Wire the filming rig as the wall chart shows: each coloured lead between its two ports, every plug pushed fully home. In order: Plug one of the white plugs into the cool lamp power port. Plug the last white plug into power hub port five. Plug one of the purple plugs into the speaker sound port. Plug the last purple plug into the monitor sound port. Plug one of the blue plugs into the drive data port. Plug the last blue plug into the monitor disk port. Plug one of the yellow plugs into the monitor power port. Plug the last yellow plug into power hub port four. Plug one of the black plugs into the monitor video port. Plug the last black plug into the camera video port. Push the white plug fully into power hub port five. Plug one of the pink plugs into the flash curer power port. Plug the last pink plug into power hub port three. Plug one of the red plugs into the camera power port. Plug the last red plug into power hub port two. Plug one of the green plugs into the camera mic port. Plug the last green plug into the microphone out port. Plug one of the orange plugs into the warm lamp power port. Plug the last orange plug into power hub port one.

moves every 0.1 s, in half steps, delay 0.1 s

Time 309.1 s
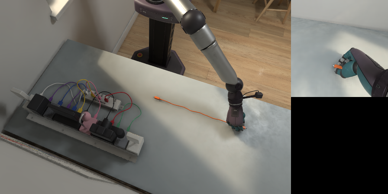C565 R616749325551584480464500407003t516533625i516558626m506544575r490540566l479539559e543656410

Rt501516494i503484493m500500497r500500498l500500498
Rt502526488i505475487r500500497
Rt502530487i505473486m500500497l501500497
Ri505472486m500500497r500500497
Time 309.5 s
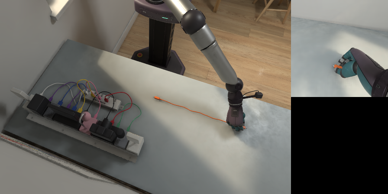C565 R616749325551584480464500407000t516535625i516556626m506544572r490540564l479539558e543656410

Rt501521492i504479491m500500497r500500497l501501497
Rt501519493i503482492m500500497r500500497
Rt500514495i502487495m500500497r500500497l500500498
Rm500500497r500500497l500500498
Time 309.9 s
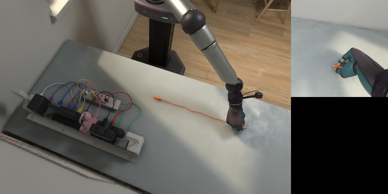C565 R616749325551584480464500407000t516535625i516556626m506544569r490540561l479540554e543656410

Rm500500497l500500498
R498488504m500500497r500501498l500501498
R497474503500502500500
R485454504500506500500m500501497r499501498l500501499
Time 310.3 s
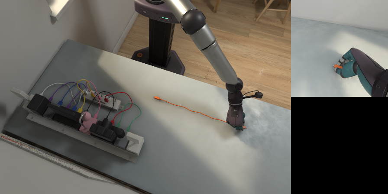C565 R616748325551584480464500407000t515535624i516556626m506544565r491541558l479540552e543656410

R466440507500512500500
R432442512500524500500
R401452516500534500500r500502499l500501499
R377464519500544500500t502516495i503485494
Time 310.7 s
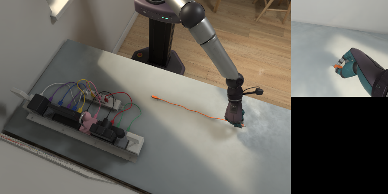C565 R609740326549584476455500410001t515535624i516556626m506545563r490541556l478541551e540647410

R365468520500548500500t502518494i503482493
R360470522502550501500t502521492i504479491
R358470521501550503500t502524491i504477490
R358470521501552503500t503526489i505474488
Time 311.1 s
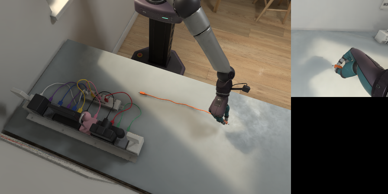C565 R586734328541584463433500426001t516535624i516556626m506545563r490543556l478542550e533634410

R360472520501552503500t503529487i505472486
R360472520502552501500i505472486
R360472520502552501500
R360470520500552500500
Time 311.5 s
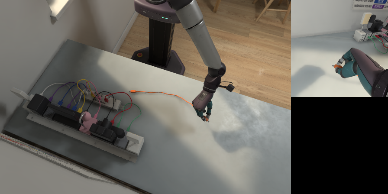C565 R562730331528584454414500449000t515536624i516556626m506545562r490543556l478542550e525626411

R361472518500552500500
R361474514500552500500
R359478509502552501500
R360482496502552501500
